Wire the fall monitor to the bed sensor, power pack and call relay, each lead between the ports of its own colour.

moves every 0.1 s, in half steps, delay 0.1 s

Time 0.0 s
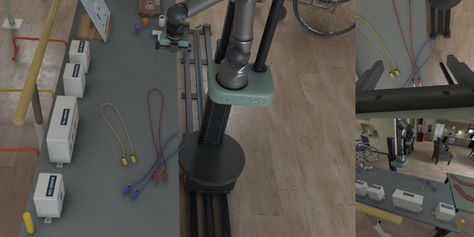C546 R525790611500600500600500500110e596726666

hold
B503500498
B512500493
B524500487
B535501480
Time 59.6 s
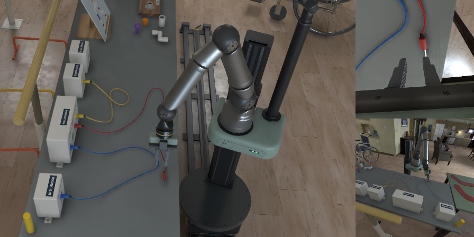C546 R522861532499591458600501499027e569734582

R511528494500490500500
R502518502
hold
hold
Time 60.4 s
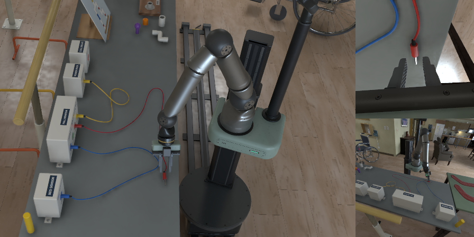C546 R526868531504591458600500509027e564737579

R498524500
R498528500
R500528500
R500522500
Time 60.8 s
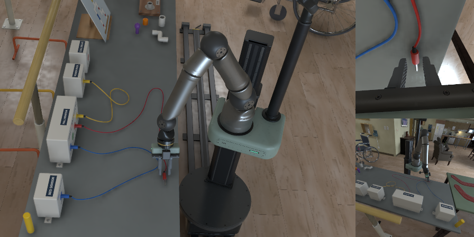C546 R526873531504591458600500509027e559739579

R500512500
R500504500
hold
hold
R500500500500500500473
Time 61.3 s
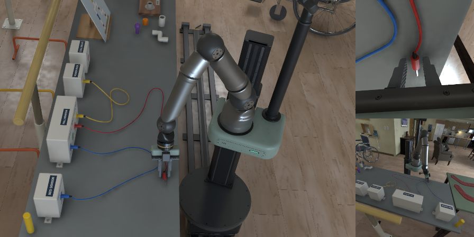C546 R525875531504591458600500509027e556741578

hold
hold
hold
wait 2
R500486500500504500500
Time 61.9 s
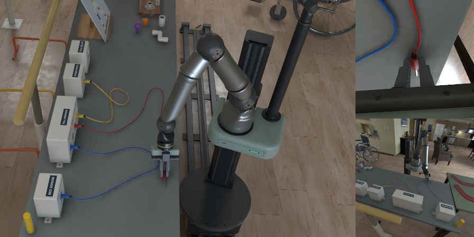C546 R525875531504591458600500509013e556741578

R500470502500510500500
R497460506500516502500
R491456511501520504500
R487458526500522502500
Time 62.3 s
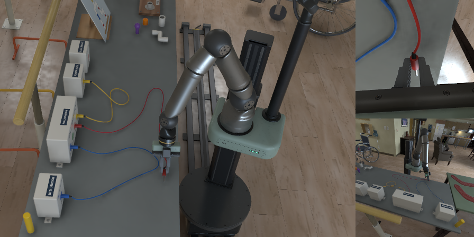C546 R525869532499591458600501500013e562738580

R479464543500522502500
R470468560501522504500
R466472575501524504500
R461478586500524502500
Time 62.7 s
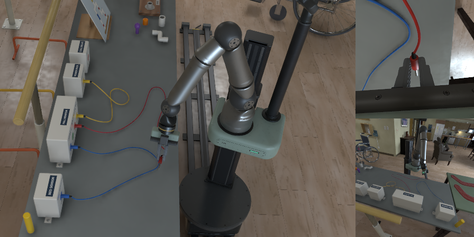C546 R520860543489590459598504482013e571732586

R457482590502522502500
R456486595502522502500
R458490594501524504500
R456492595503524504500
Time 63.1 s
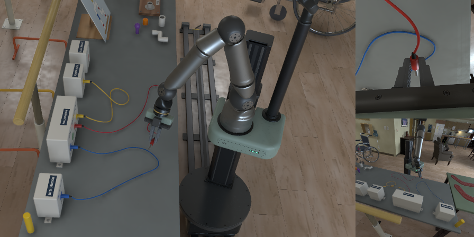C546 R510857563481590462594505465013e574730592

R456494595502524502500
R456496595502524502500
R456496597503522504500
R456496597503522504500
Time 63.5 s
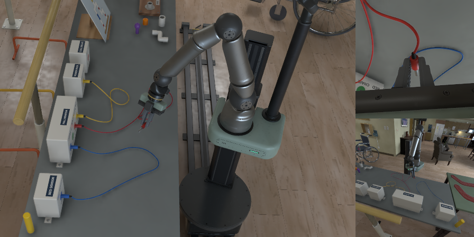C546 R500855585472590467585507449013e573731597

R456498597503524504500
R456500595502524502500
R456500595502524502500
R456500597503524504500
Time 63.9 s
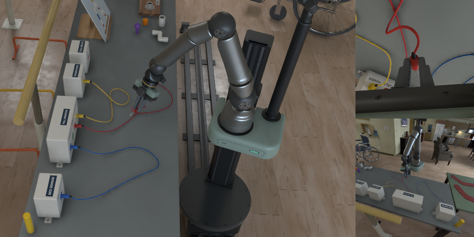C546 R491855606466590474575510434013e567733601

R456500597503524504500
R456502597502524502500
R456502595502522502500
R456500597504522501500
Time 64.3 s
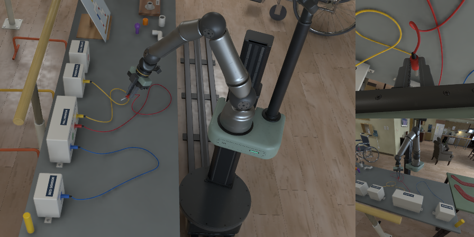C546 R481855628460590482561512422013e559737605

R456500597504524501500
R456502595503524504500
R456504595503524504500
R454504597504524501500
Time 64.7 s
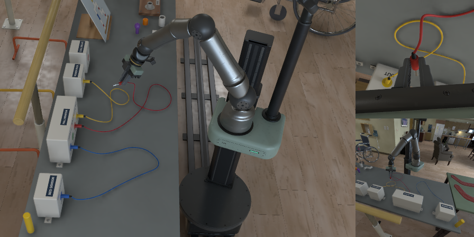C546 R471855650456590492546514412013e550743610

R452502595504524501500e452542516
R454502595504524501500e452546518
R454504593502522502500e453550522
R450506593502522502500e453554526
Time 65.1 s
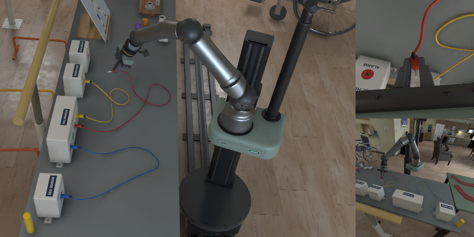C546 R460856671456590502529517406013e539752614

R447508590504524501500
R451510585504524501500
R451512573504522501500
R455512554504520501500
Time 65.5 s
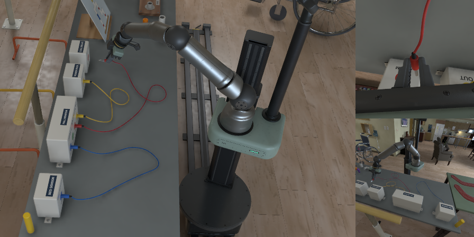C546 R449858691456589512512519403013e529765621

R460514534504518501500
R470514514502510502500
R478512503500504502500
hold
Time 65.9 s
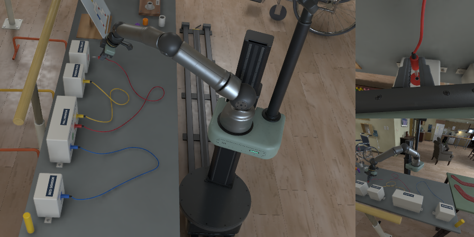C546 R441861697458589518502521402013e523776623

R498502498
hold
hold
R490500499
R482500498
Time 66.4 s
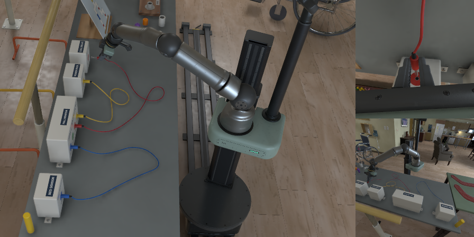C546 R441862697457588518501521402013e522777624

R480500499
R480498501
R478500501
R476500499
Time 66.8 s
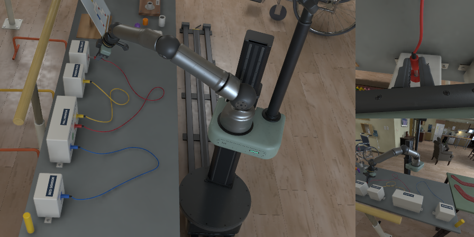C546 R436861697457589518501521402013e521781624

R474500499
R470500500
R466498498
R462496499501500508500
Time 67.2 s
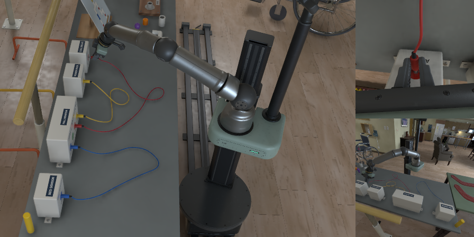C546 R432862697459589518502520402013e519786626

R462496499
hold
hold
hold
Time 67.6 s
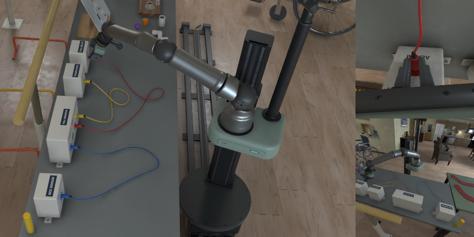C546 R430862697459589518502520402013e518788627

R474496499501498510500
R472494500
R472494500
hold
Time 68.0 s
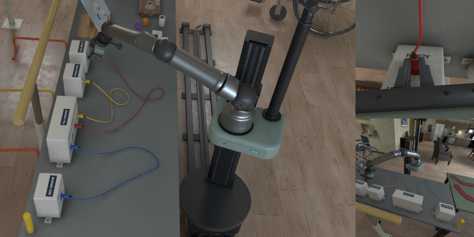C546 R429861697458589517502520402013e518789628

hold
R474494499
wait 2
R476496499
R486498500503500508500
R498500500503502504500
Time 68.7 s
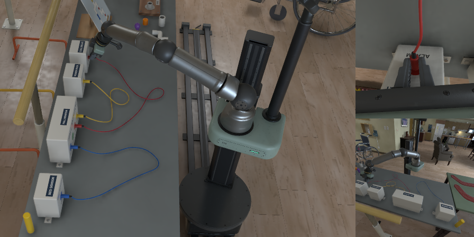C546 R429861697458589517502520402013e518789628

R500500500
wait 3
R500500502
hold
hold
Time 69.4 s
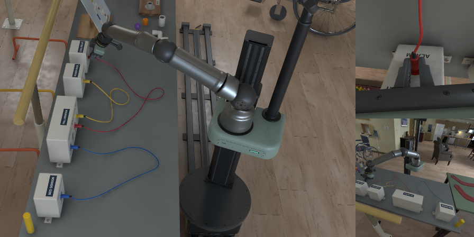C546 R429862697457589518501521402013e518787626

R500500502500500500514
hold
hold
R500500500
R504494499
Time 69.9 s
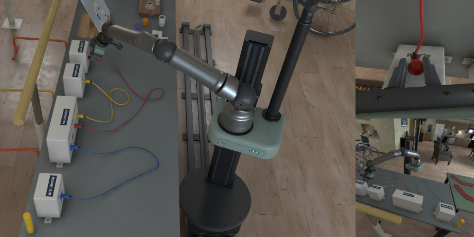C546 R429861697457589518501521402027e518787627

R510480497
R519462493e508468481
R531446492
R537436493500500500540
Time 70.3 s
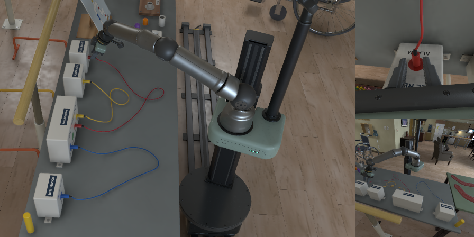C546 R432857697457589518501521402027e520783625

R542434496500500500540
R542436498500500500536
R544436498
R542438500500500498500
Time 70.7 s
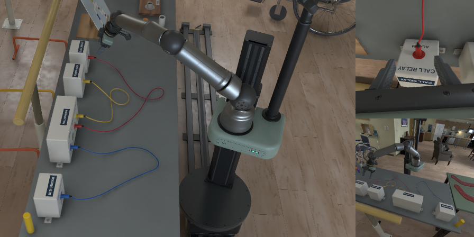C546 R441843696457588518501521402072e526770620

R538442501
R532454500
R522470499
R510486501
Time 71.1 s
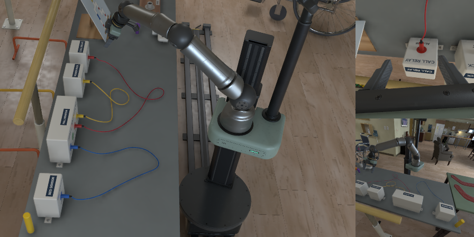C546 R449830696457589518501521402080e532760618

R502494502
hold
R500500500
hold
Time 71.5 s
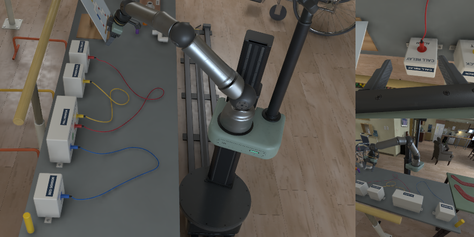C546 R451828696458589518501521402080e533759617

hold
hold
hold
hold
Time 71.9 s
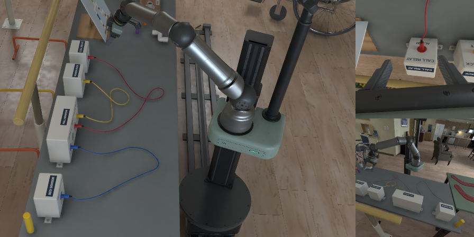C546 R451828696458589518501521402080e533759617

hold
hold
hold
hold
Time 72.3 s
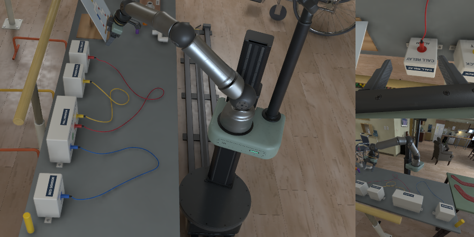C546 R451828696458589518501521402080e533759617

done
